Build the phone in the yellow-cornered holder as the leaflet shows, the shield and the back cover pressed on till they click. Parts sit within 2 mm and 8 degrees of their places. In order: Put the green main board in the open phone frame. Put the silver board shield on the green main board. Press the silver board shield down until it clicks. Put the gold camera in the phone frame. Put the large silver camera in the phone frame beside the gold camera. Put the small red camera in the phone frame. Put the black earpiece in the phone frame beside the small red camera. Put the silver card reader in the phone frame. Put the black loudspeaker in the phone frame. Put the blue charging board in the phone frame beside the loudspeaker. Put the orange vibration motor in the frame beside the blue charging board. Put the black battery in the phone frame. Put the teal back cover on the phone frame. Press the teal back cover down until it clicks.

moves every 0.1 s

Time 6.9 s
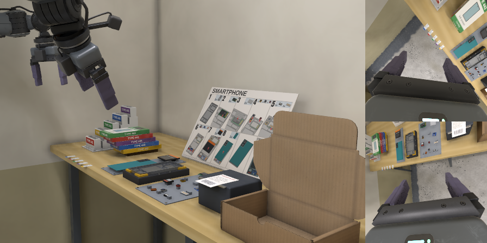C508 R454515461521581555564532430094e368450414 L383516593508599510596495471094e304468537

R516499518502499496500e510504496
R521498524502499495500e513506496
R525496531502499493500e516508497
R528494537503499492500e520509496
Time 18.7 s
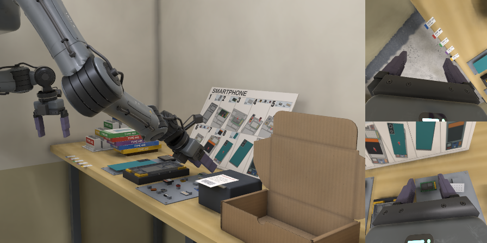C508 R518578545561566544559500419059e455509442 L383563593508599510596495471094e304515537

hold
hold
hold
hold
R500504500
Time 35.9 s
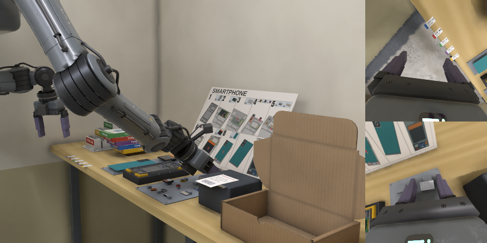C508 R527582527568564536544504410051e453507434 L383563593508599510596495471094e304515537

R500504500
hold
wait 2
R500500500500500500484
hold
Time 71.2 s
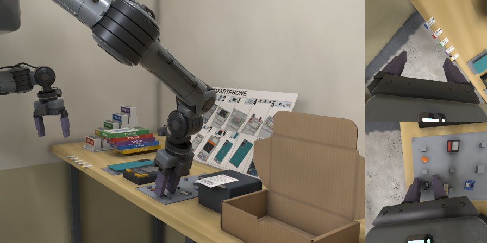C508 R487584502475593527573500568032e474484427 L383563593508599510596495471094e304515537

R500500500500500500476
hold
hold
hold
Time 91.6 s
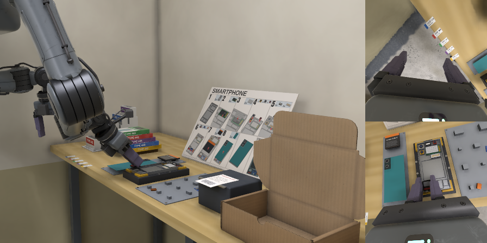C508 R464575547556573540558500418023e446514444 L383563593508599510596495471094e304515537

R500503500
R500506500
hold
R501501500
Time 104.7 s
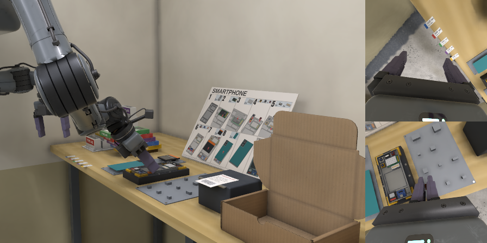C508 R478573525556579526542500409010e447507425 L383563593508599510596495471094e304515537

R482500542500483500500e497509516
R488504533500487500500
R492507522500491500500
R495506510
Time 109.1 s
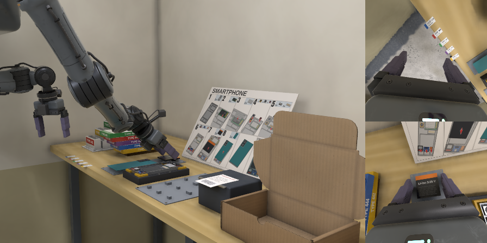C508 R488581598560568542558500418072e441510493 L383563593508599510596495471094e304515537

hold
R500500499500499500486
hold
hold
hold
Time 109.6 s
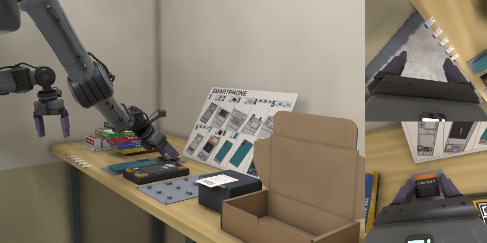C508 R488581598559568543558500419061e442511493 L383563593508599510596495471094e304515537

hold
hold
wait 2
R499485497
R497472490e507505479
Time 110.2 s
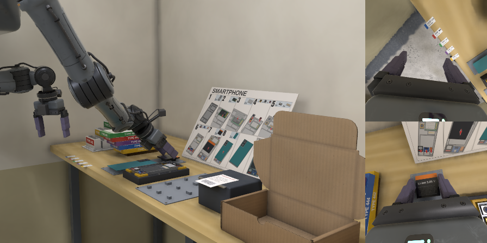C508 R488578598559568543558500419060e443511491 L383563593508599510596495471094e304515537

R495479472e507509464
R490492457
R487499449
R488500449500501500500
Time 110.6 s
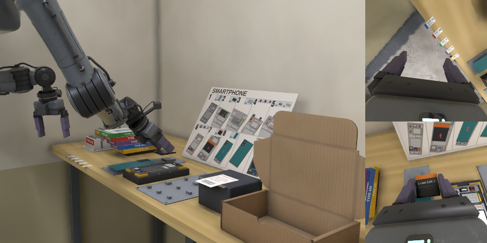C508 R485572584559568543559500419060e446515472 L383563593508599510596495471094e305515537

R488501450
R488501450
R488502450e502497456
R489502455e500495460
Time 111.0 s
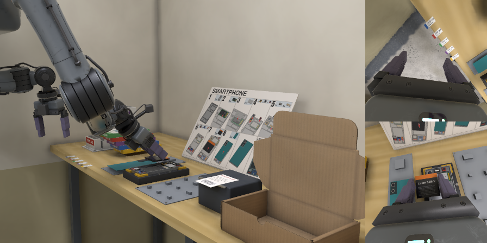C508 R480572562559568543558500419060e449514451 L383563593508599510596495471094e305515537

R492505467
R496508479
R498506490
hold
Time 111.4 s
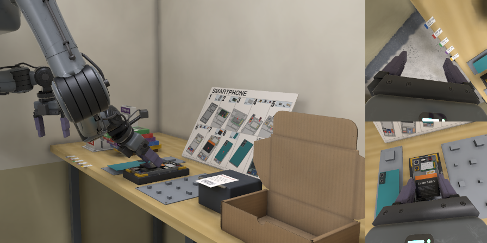C508 R477575549559568543558500418060e449512442 L383563593508599510596495471094e304515537

hold
hold
R501503500
R500506500
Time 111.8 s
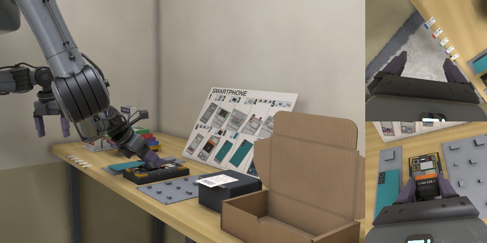C508 R477576549560568542558500418060e449512442 L383563593508599510596495471094e304515537

hold
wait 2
R500500501
hold
hold
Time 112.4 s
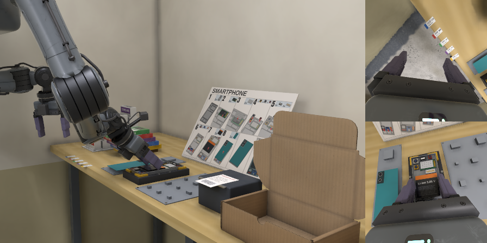C508 R477577549560568542558500418060e448513443 L383563593508599510596495471094e304515537

hold
R500500500500500500513
hold
hold
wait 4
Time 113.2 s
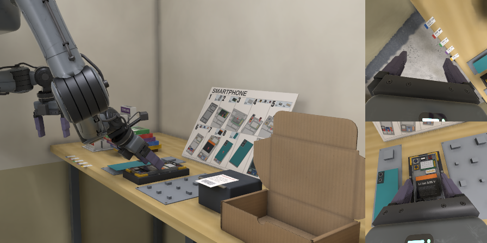C508 R477577549560568542558500418073e448513443 L383563593508599510596495471094e304515537

hold
R496492507500500500516
R491486516
R484490527500500501500
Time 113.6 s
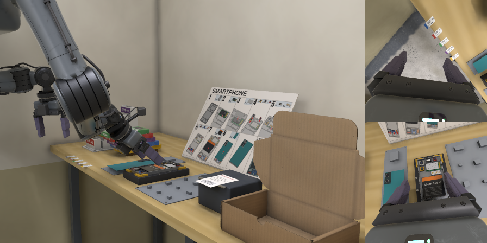C508 R475573552560568543558500418089e448513446 L383563593508599510596495471094e304515537

R478497534499500501500
R476500537499501501500
R476501538499501502500
R478502536
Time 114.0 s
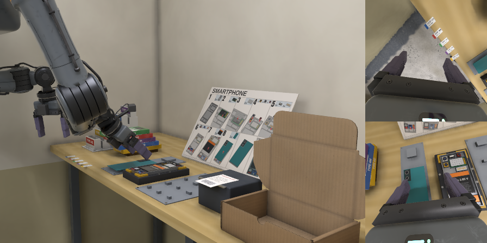C508 R463573570558570541557501418089e444517462 L383563593508599510596495471094e304515537

R481506530499500501500
R488512518
R495516507
R499512500
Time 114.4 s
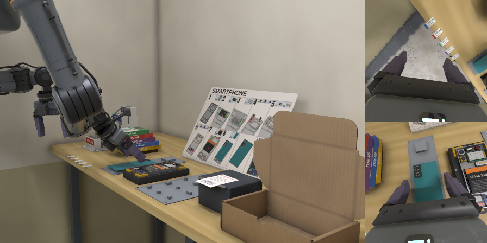C508 R459578576558571540557500418089e439518472 L383563593508599510596495471094e304515537

hold
hold
hold
R500504500
R499507501
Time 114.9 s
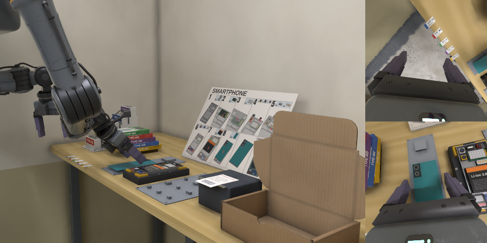C508 R459579576558571541557500418089e438518472 L383563593508599510596495471094e304515537

R499508501500499500500
R500507500
R501505499
R500502500
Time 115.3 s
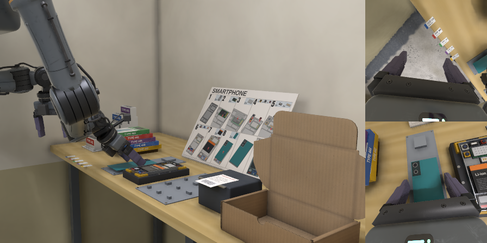C508 R459582576557571541558500418089e437518472 L383563593508599510596495471094e304515537

hold
hold
R500500500500500500485
Re497502500
hold
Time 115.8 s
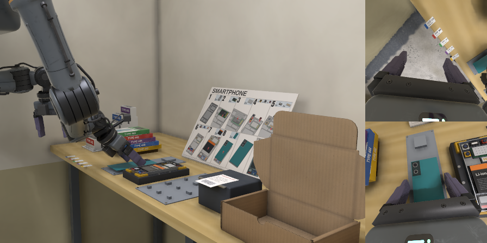C508 R459582577558571541558500418089e437519472 L383563593508599510596495471094e304515537

hold
hold
hold
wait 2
R501485499
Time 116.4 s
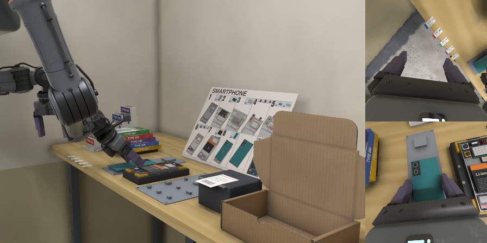C508 R459582577557571541558500418075e436519472 L383563593508599510596495471094e304515537

R503473496
R514476484
R524486472
R530494465
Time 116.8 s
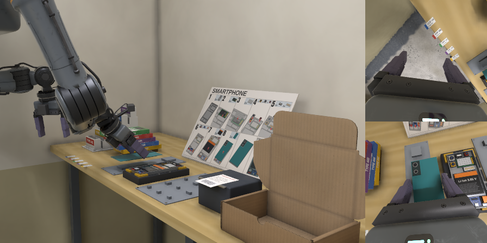C508 R463573572557571541558500419075e443517464 L383563594508599510596495471094e305515537

R531499464e509495460
R529500466e505494462
R526501470
R520505478
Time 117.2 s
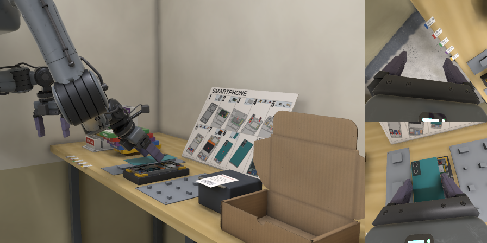C508 R476573557557571541558500418075e447514448 L383563593508599510596495471094e304515537

R512508486
R505506494
R501502498
hold
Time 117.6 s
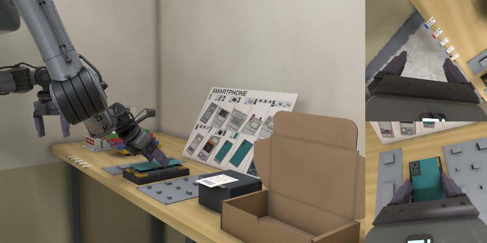C508 R481575552557571541558500419075e447513444 L383563593508599510596495471094e304515537

hold
R500503500500501500500
R500506500
hold
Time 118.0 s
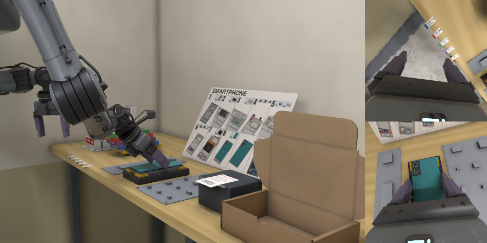C508 R481576552558571541557500418076e447514444 L383563593508599510596495471094e304515537

hold
R500500500
hold
R500500500500500500514
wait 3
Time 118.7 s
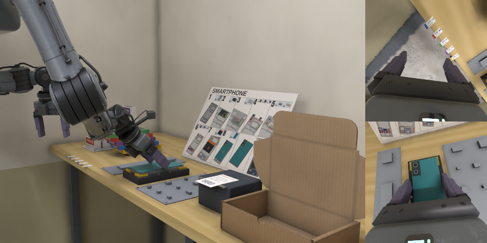C508 R481577552558571541557500418078e447514445 L383563593508599510596495471094e304515537

hold
hold
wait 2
R500496500
R500493500
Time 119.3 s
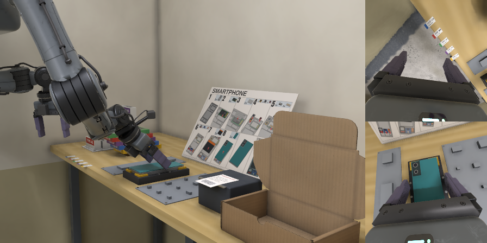C508 R481576552558571541557500418089e447514444 L383563593508599510596495471094e304515537

R500495500
hold
hold
R499500499500500500463
R498501499
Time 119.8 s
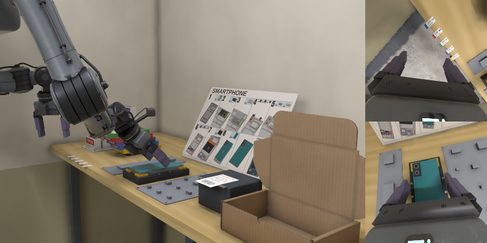C508 R481575552558571541557500418089e447513444 L383563593508599510596495471094e304515537

R498501499
hold
R500502500
R500504500
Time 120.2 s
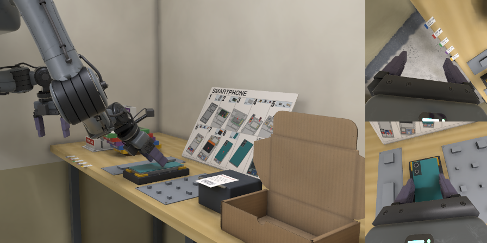C508 R480575551558571541557500418063e447513444 L383563593508599510596495471094e304515537

R500504500
R500503500
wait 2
R499503499
R499505499
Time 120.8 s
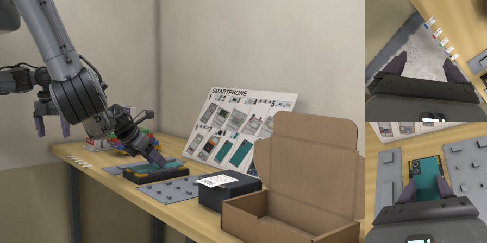C508 R480576551558571541557500418052e447514444 L383563593508599510596495471094e304515537

R498507498
R498508498499500500500
R497510498
R496511497
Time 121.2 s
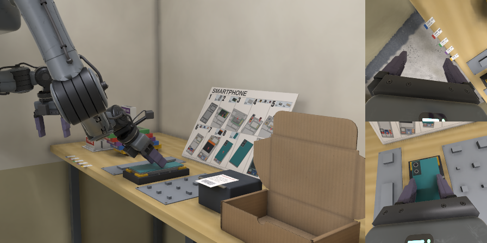C508 R480576552559569541557500418052e447514445 L384563593508599510596495471094e304515537

hold
hold
hold
R496513496
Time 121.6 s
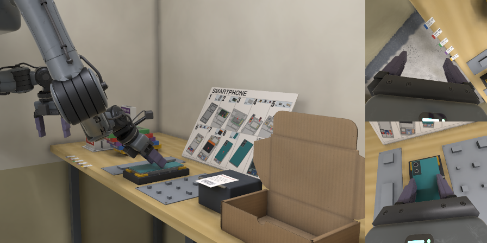C508 R480576552559569542557501418052e447514445 L384563593508599510596495471094e304515537

R495515496
R495516496
R494517495
hold
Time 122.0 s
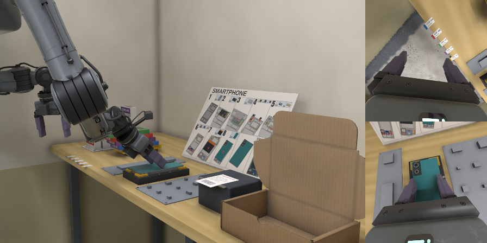C508 R480576552560568542557500418052e447514445 L384563594508599510596495471094e304515537

hold
hold
R496513496
R497508497
R499503499
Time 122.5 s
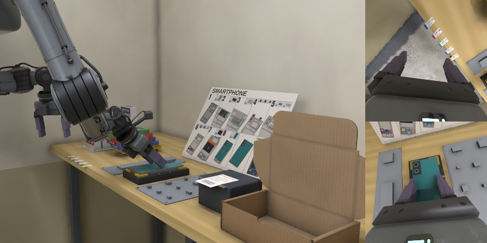C508 R480576551559569541557500418052e447514445 L383563593508599510596495471094e304515537

R501498501
R502492501
R501488501
R500492500
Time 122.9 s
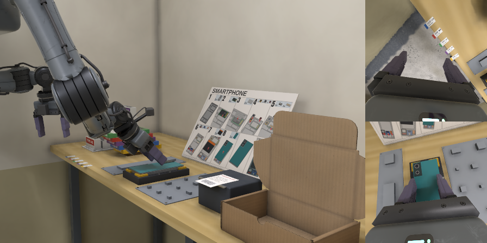C508 R480574552558570540557500418052e448513444 L383563593508599510596495471094e304515537

hold
hold
hold
R500483494500499500540
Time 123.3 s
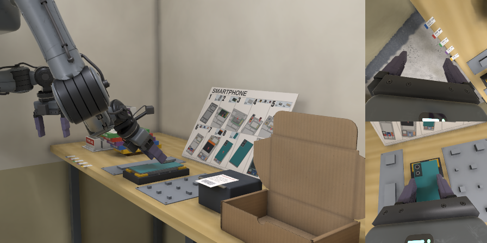C508 R480573552558571540557500418052e448513444 L383563593508599510596495471094e304515537

R498466486500498501540e507491479
R497464474499496501540e506486466
R494470465498494501540
R494476465499494502529
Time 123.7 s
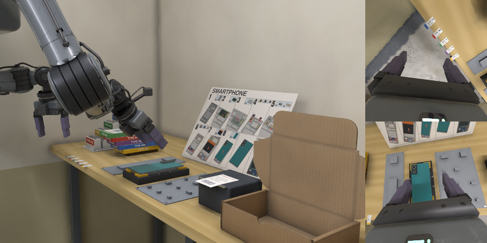C508 R479558541555572543562499422079e452507430 L383563593508599510596495471094e305515537

R496482472499495502500
R498490485
R499497496500499500500
hold
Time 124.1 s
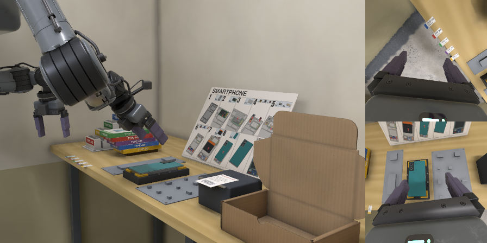C508 R478553533551573545566500425094e452501420 L383563593508599510596495471094e304515537

hold
hold
hold
hold
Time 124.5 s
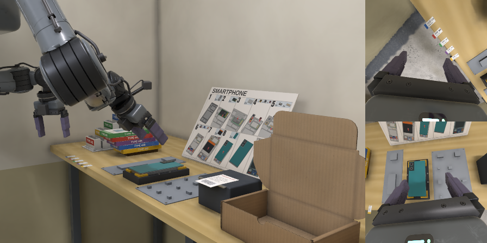C508 R478553533551573545566500425094e452501420 L383563593508599510596495471094e304515537

hold
hold
hold
hold
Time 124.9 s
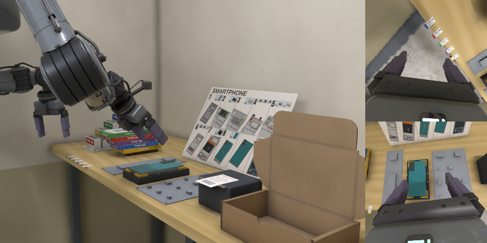C508 R478553534551573545566500425094e452501420 L383563593508599510596495471094e304515537

done
